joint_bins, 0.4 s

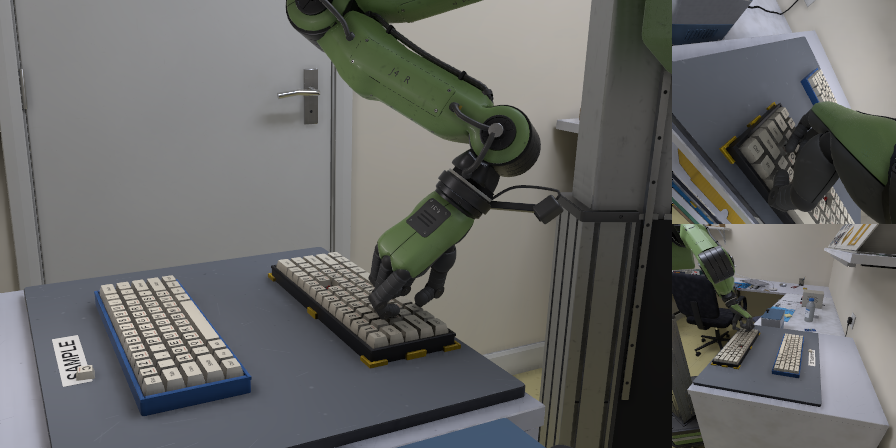R joints -65 65 143 -95 104, 118 -391 40, -35 -13 -93, 56 -82 -9, 14, tips 17 27 107, 17 67 108, 6 44 74, -10 40 66. Torso joints 769. Base. Camera 890 -482 364, -96 1 -28, 1 100 1

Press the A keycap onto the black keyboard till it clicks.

137 114 121 129 121 36 128 128 128 128 128 128 128 128 128 128 128 128 128 128 128 128
